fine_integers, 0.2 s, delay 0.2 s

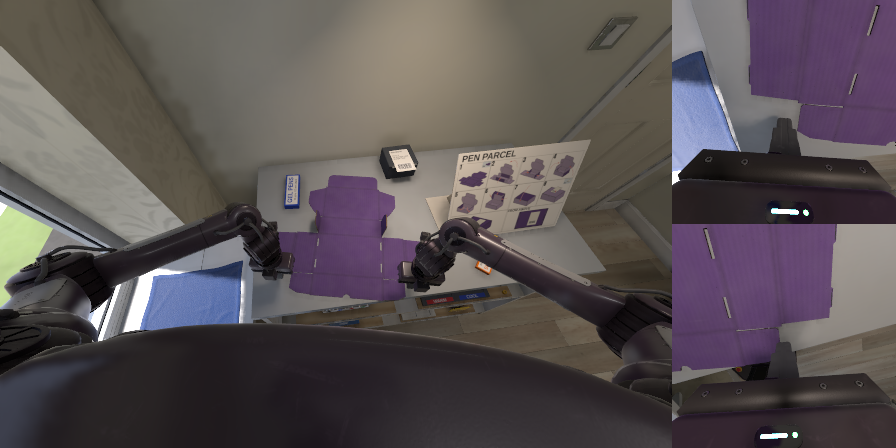R 360 -202 821, 0 0 -100, -1 -100 0, 0. L 361 196 822, 0 0 -100, 0 -100 0, 0. Base. Camera 121 5 1537, 52 4 -85, 8 -100 0
35957,-20181,82143,-31380,162,-60,0,36063,19637,82237,31378,-25,-29,0,0,0,0

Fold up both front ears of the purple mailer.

36073,-20229,81975,-31370,153,-39,32,36163,19534,82134,31373,-24,-52,0,8,1,2
